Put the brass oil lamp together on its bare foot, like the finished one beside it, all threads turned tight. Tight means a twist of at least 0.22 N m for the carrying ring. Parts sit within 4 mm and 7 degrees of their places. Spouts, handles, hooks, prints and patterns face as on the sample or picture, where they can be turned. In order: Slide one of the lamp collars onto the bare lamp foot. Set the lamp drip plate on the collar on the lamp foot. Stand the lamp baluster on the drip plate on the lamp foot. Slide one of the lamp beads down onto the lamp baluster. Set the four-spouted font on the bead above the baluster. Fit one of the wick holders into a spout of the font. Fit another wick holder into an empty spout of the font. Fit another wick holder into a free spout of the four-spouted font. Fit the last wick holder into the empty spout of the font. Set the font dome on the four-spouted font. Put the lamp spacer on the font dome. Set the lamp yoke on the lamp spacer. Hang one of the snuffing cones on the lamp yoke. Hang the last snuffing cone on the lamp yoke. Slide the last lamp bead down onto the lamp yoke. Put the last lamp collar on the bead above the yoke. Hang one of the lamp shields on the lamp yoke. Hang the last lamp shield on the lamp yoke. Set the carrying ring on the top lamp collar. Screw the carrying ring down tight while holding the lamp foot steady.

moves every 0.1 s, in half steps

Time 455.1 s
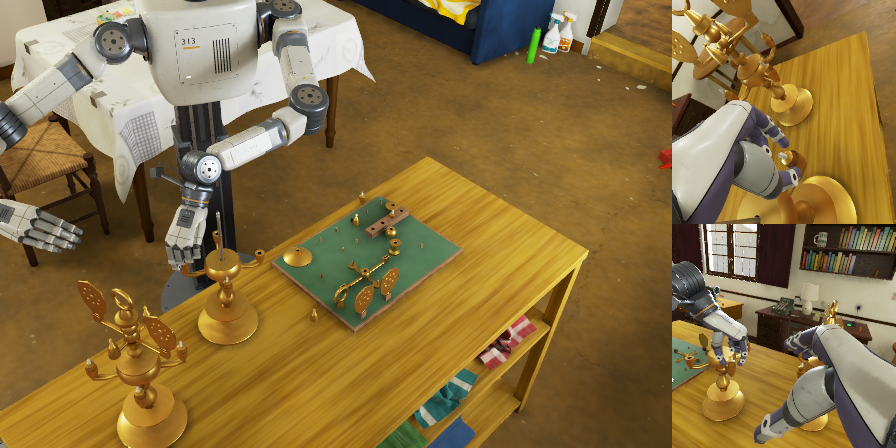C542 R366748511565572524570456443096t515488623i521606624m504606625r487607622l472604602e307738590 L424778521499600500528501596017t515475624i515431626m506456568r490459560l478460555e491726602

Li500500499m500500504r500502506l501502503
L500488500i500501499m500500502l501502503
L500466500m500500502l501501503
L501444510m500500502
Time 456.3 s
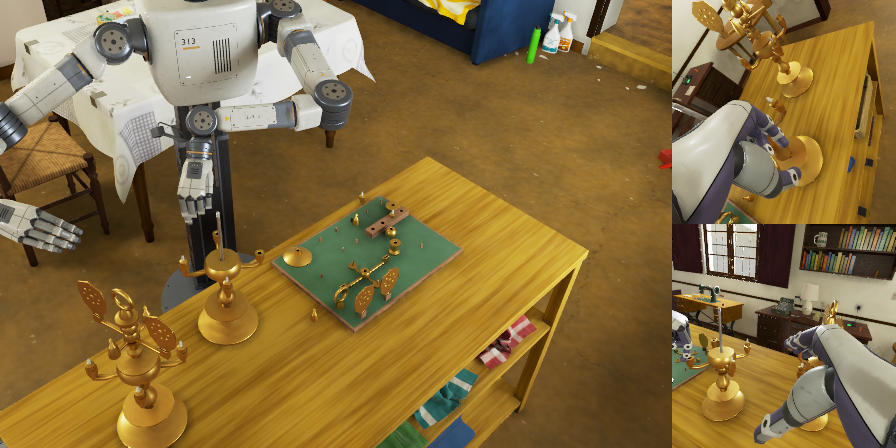C542 R366748511565572524570456443096t515488623i521606624m504606625r487607622l472604602e307738590 L425771556498600499505501600016t515475624i515432625m507456575r490460566l479461559e506725607

L531530606502476498500
L545532600502474498500
L558534593502472500500
L571536584502472500500e550530540
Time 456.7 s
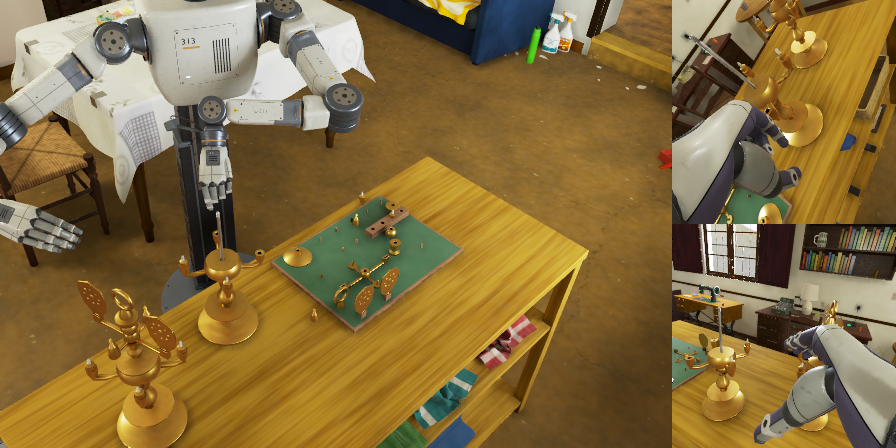C542 R366748511565572524570456443096t515488623i521606624m504606625r487607622l472604602e307738590 L434777576498600499486501599016t515475624i515432625m507456575r490460566l479461559e513730612

L580534575502474498500e557522545
L587532566502474498500e561518551
L589534564502472498500e566522560
L590532562502472500500e563518565
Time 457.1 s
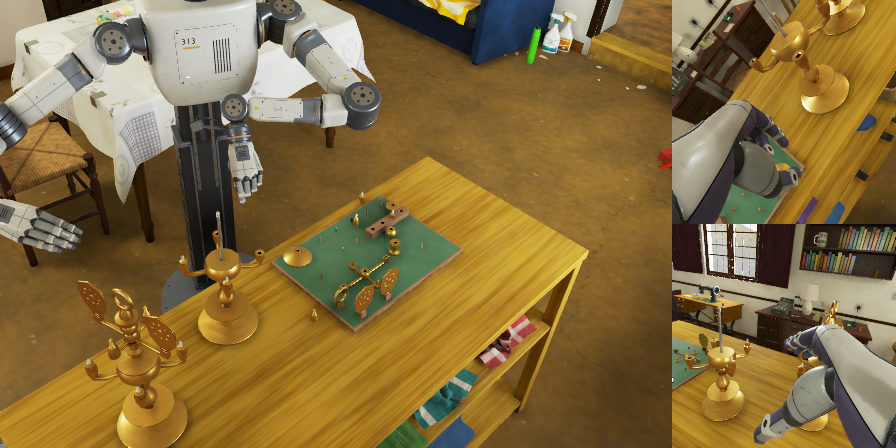C542 R366748511565572524570456443096t515488623i521606624m504606625r487607622l472604602e307738590 L451784589499600499468501595016t515475624i515432625m507456575r490460566l479461559e525735622

L592532562502474500500e564514574
L592532562502474498500e564510577
L592532562502474498500e561506583
L590530562500474498500e557502587
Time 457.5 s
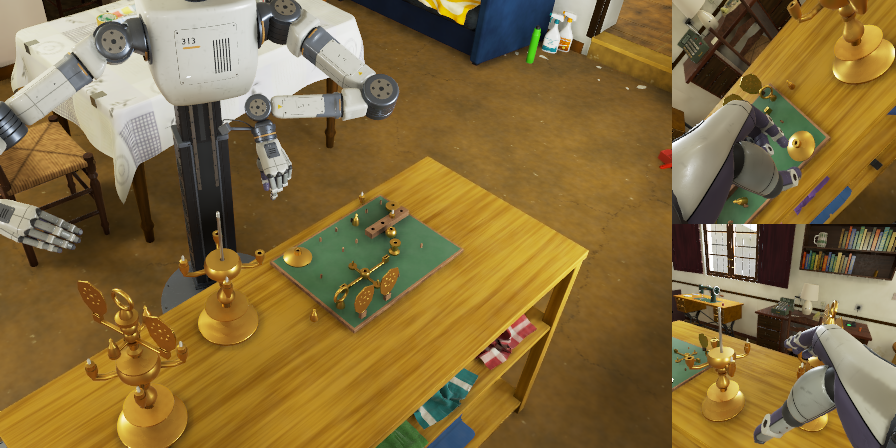C542 R366748511565572524570456443096t515488623i521606624m504606625r487607622l472604602e307738590 L470790602499600500452500588016t515475624i515432625m507456575r490460566l479461559e538737638

L592530562500474500500e556494597
L590532562500474500500e551490602
L590532560502474500500e547484606
L590532560502474498500e540480607
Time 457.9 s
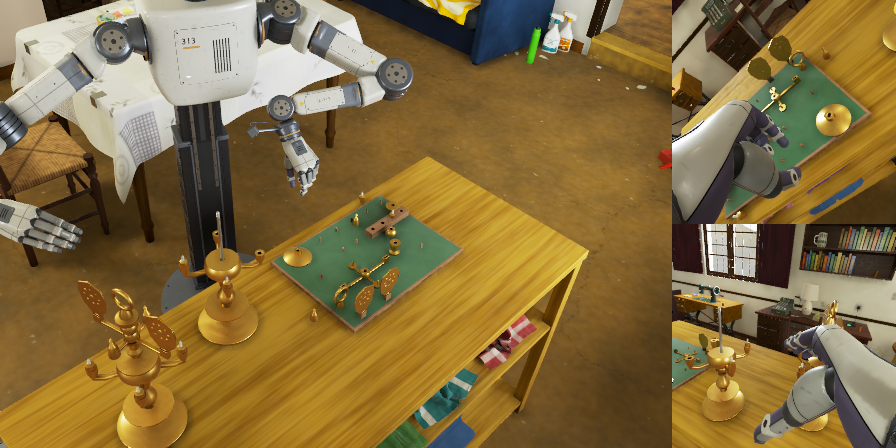C542 R366748511565572524570456443096t515488623i521606624m504606625r487607622l472604602e307738590 L488796614499600500437499577016t515475624i515432625m507456575r490460566l479461559e549735658

L592532558500474498500e534474608
L592532562500474498500e528466610
L590528562500474500500
L589528564500474500500
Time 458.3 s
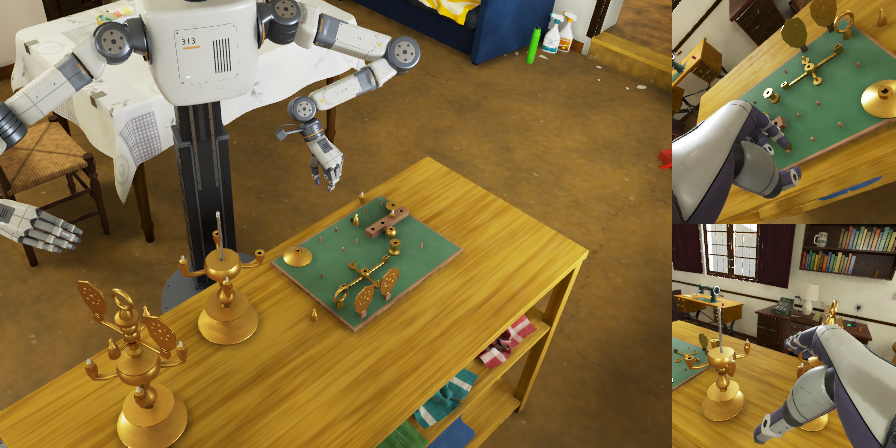C542 R366748511565572524570456443096t515488623i521606624m504606625r487607622l472604602e307738590 L506802627499600500424500565016t515475624i515432625m507456575r490460566l479461559e555728681

L590532562500474500500
L588538562500476500500
L584546562500482500500
L574556560502490498500
